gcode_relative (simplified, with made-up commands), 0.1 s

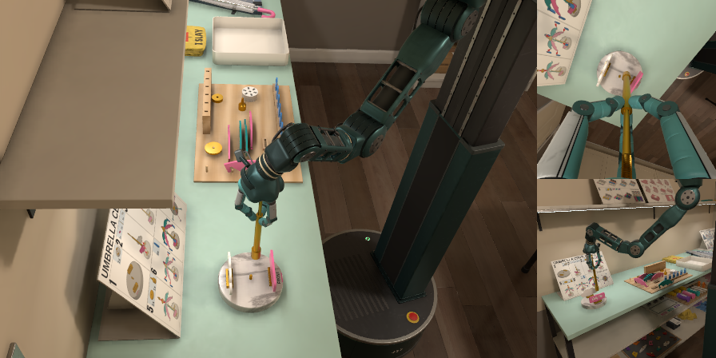R 588 190 251, -1 -1 -100, -97 26 1, 9, tips 0 -12 152, 11 6 152, -12 7 152. Base. Camera 881 903 1183, -27 -64 -72, -94 32 7

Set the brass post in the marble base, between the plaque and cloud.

G91 G1 X4.4 Y4.5 Z-8.6 A-0.1 B0.1 C0.1 S8.5
